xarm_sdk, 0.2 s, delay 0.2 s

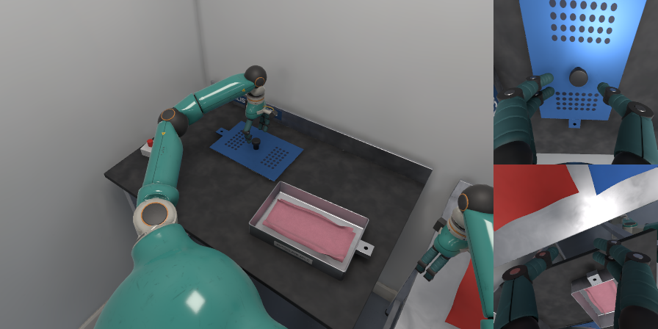R 509 -322 136, 0 0 -100, -98 20 0, 52, tips 0 -35 146, 12 34 146, -12 34 147. L 606 371 81, 0 0 -100, -99 -14 0, 66, tips 0 42 146, 12 -41 147, -12 -41 147. Base. Camera -79 -308 895, 48 52 -71, 71 -70 -3
right.set_servo_cartesian([509.3, -322.0, 135.6, 179.8, 0.0, -101.5])
right.set_gripper_position(351)
right.move_thumb(0.0, -35.2, 145.5)
right.move_index(11.5, 34.2, 146.3)
right.move_middle(-11.5, 33.8, 146.7)
left.set_servo_cartesian([606.2, 371.0, 81.4, 180.0, 0.1, -82.1])
left.set_gripper_position(445)
left.move_thumb(0.0, 42.2, 145.6)
left.move_index(11.5, -41.0, 146.9)
left.move_middle(-11.5, -40.8, 146.5)
base.move(0.0, 0.0, 0.0)

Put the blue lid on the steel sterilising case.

right.set_servo_cartesian([509.1, -322.1, 135.5, 179.8, 0.0, -101.5])
right.set_gripper_position(356)
right.move_thumb(0.0, -35.4, 145.2)
right.move_index(11.5, 34.7, 146.4)
right.move_middle(-11.5, 33.7, 146.6)
left.set_servo_cartesian([600.7, 367.5, 67.8, 180.5, 0.2, -82.0])
left.set_gripper_position(305)
left.move_thumb(0.0, 30.2, 145.6)
left.move_index(11.5, -29.0, 146.9)
left.move_middle(-11.5, -28.8, 146.5)
